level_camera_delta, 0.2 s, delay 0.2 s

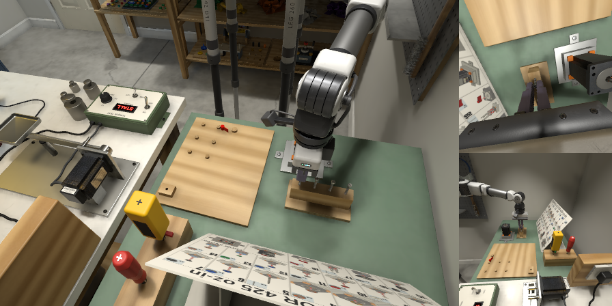R 127 510 343, 1 100 0, 28 0 96, 8. Base. Camera 612, -5 78 62, 100 7 0

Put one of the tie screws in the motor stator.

R500459501500500500493 B500500500
